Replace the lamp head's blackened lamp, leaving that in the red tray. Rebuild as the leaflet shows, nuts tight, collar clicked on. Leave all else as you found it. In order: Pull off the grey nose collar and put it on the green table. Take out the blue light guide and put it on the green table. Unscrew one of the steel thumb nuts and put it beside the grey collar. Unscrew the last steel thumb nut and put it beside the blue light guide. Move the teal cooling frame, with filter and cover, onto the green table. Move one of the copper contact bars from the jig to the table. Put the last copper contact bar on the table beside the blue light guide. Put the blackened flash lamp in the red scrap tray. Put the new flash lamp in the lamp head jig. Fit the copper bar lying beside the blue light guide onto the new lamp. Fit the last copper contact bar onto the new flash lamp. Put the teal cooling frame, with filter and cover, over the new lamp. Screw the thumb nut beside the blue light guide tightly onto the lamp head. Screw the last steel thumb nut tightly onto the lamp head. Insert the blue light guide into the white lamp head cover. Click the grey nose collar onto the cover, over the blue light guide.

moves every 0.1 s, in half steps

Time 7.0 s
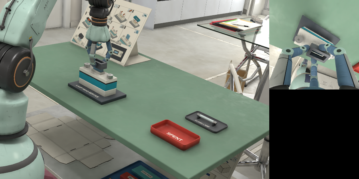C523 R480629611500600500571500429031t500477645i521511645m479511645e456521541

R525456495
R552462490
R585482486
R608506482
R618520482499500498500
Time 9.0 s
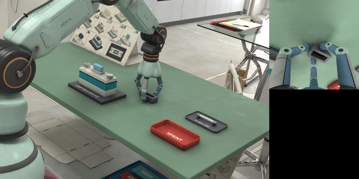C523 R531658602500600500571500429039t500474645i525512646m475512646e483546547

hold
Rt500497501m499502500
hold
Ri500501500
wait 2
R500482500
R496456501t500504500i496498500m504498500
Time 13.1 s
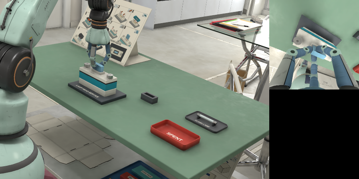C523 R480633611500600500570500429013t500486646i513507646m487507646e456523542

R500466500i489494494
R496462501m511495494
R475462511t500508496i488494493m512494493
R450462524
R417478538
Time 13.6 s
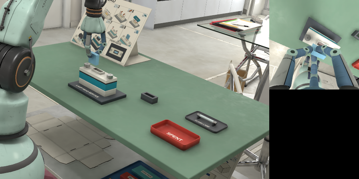C523 R472623615500600500570500429013t500486646i513507646m487507645e453519540

R392500549
R388528550
R397550548
R414578541
R436596530
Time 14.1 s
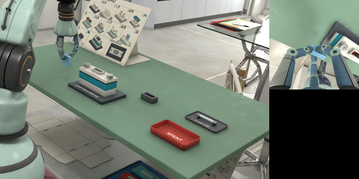C523 R446636627501600499570499429013t500486646i513507645m487507645e443527551

R459596519
R476582512
R491554505
R497534500t500506497i491496495m509496495
R500516500t500502499i497498499m503499499
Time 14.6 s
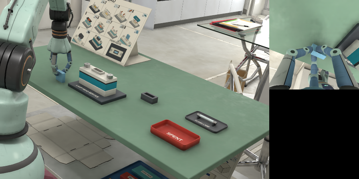C523 R441652629500600500570500429013t500486646i513507646m487507645e441536560

Rt500499500i501500500m499500500
Rt500497500i503501500m497501500
Rt500495500i504502500m496502500
hold
Rt500497500i502502500
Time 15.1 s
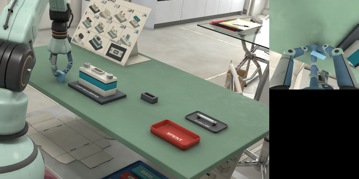C523 R441652629500600500570500429023t500481646i517509646m482509646e441536560

Rt500498500i501502500m499501500
Rt500498501i501502501m499501501
Rt500498501m499501501
hold
Ri501500500
Rm500501500
R500496500
R500482500
R505460496500504500500t500494500i504503500m495503500
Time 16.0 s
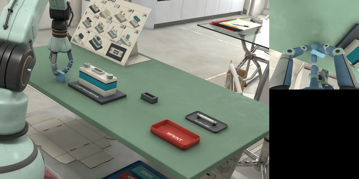C523 R441650629500600500570500428028t500478647i519511647m481511647e441536559

R524428485500522500500
R548406470500542500500m496502500
R578412453500552500500i502501500
R602436438498556501500
R614468430498558501500
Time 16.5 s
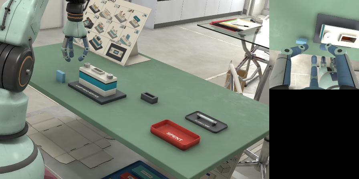C523 R460630618500600500534501406038t500473647i523513647m477513647e447522546

R621486427500558500500
R623494425499556498500
R623496425497556500500
R605508438497544500500
R584520450499530498500
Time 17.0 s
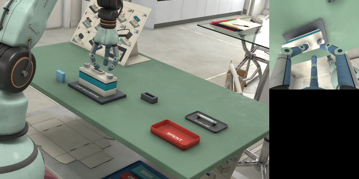C523 R490630599499600500488500401038t500473647i523514647m477513647e458518534

R545516473499514498500
R515506490
hold
hold
R501504502500504500500
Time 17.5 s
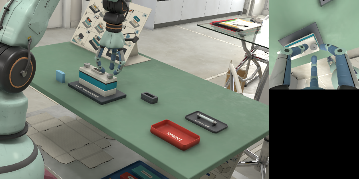C523 R494631597500600500484500401038t500473647i523514647m477513647e461518534

R500508503502512499500
R498510501502518499500
R497510500500512500500
R500512500
R501512502
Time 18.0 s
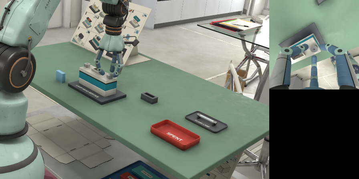C523 R494634597500600500475500403038t500473647i523514647m477513647e461519535

R500510500
R500508500
R500508500
R500508500
R500506500
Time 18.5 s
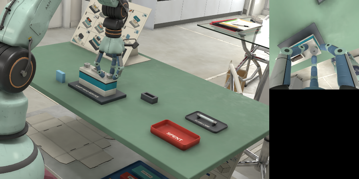C523 R494636597500600500475500403038t500473647i523514647m477513647e462520536

R500506500
R500506500
R500506500
R500500500
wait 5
R500498500
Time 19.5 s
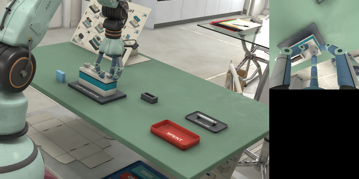C523 R494637597500600500475500403038t500473647i523514647m477513647e462520536

R500494500t500505500i496497500m504498500
hold
Rt500505500i496498500m504497500
Rt500505500i495498500m504497500
Rt500505500i495498500m504497500
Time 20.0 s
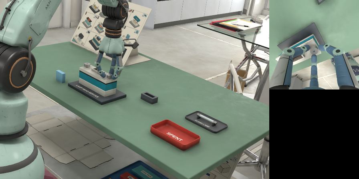C523 R494636597500600500475500403028t500479647i519511647m481511647e462520536

Rt500505500i496497500m505498500
Rt500501500i495497500m505498500
Ri500500499m505498500
Rt500503499i497498499m502499499
Rt500507497i493496496m506497496
Rt500509497i490494496m507496496
Rt500508497
Ri492494496
R500500500m507495496
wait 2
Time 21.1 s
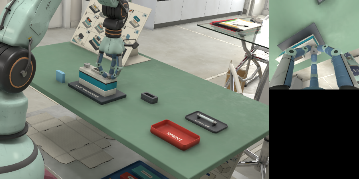C523 R494636597500600500475500403019t500482647i516509647m485508646e462520536

R500500500499452498500t500509496i490493495m509494495
R500500500499402498500i489493494m510494495
R500500500500382500500t500510496i489492494
R500500500500380500500t500511495i487491493m513493493
R500500500500380500500t500512494i486490492m514492492
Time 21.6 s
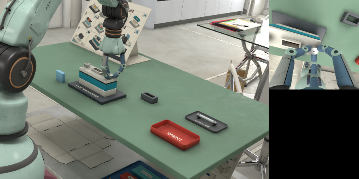C523 R494636597500600500561500421019t500483647i515510647m485508646e462520536

R500500500500382500500m515492492
R500500500499378498500i485489491
R500500500499382498500
R500500500500382500500
R500500500498382501500
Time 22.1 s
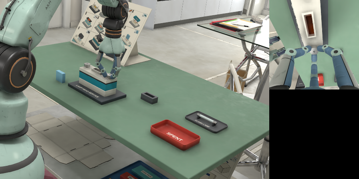C523 R494636597500600500598500522019t500483646i515510647m486509646e462520536

R500500500499382498500
R500500500500382500500
R500500500500382500500
R500500500499382498500
R499500498499380498500
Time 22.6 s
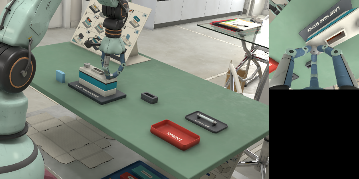C523 R494636597500600500523500597019t500483646i515509646m486509646e462520536

R500500500500380500500
R500500500500382500500
R500500500499380498500
R500500500499380498500
R500500500499380498500
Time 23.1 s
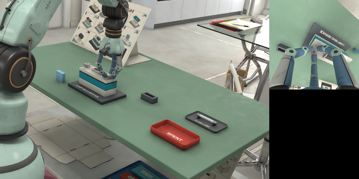C523 R494636597500600500422500563019t500483646i515509646m486509646e462520536

R500500500499382498500
R500500500500382500500
R500500500500378500500
R500500500499382498500
R500500500499380498500
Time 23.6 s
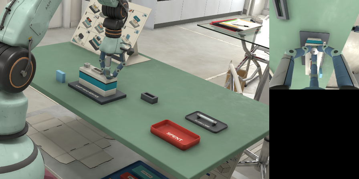C523 R494636597500600500405500467019t500483646i515509646m486508646e462520536

R500500500500390500500
R500500500500432500500
R500500500500476500500
R500500500500496500500t500510496i488490493m512492493
Rt500508497i491491495m510493495
Rt500506498i493493496m507495496
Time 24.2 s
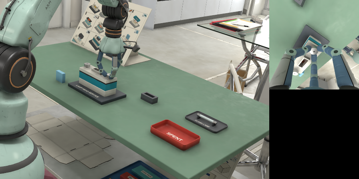C523 R494636597500600500435500424019t500482647i515509647m485508646e462520536

R500500500500502500500t500502499i497498499m503498499
R500500500500512500500t500499500i500501500m499501500
R500500500500552500500t500497499i502502500m498502500
R500500500500596500500t500496500i504503500m496503500
R500500500500616500500t500494500i505503500m494503500
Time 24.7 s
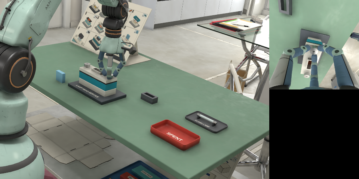C523 R494636597500600500407500464026t500478646i518511647m482511647e462520536

R500500500500620500500t500496500i504502500
R500500500501620502500t500498500m497501500
R500500500501622502500
R502500499500618500500
R501500502500620500500
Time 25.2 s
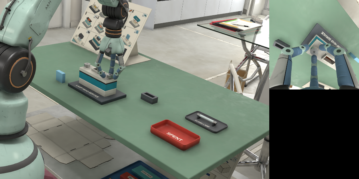C523 R494636597500600500427500568033t500475647i521513647m479512647e462520536

R500500500500618500500
R500500500500620500500
R500500500501620502500
R500500500501618502500
R500500500500618500500
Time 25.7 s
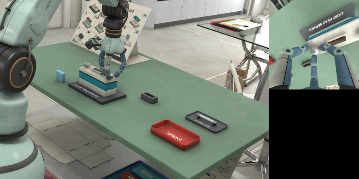C523 R494636597500600500531500595033t500475647i521513647m479512647e462520536

R500500500500620500500
R500502500501618502500
R500500500501618502500
R500500500500618500500
R500500500500620500500
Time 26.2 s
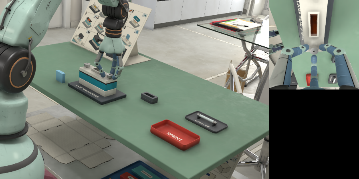C523 R494636597500600500599500513033t500475647i521513647m479512647e462520536

R500500500500618500500
R500500500500620500500
R500500500500618500500
R500500500502620499500t500505500i495497500m504498500
R500500500502618499500
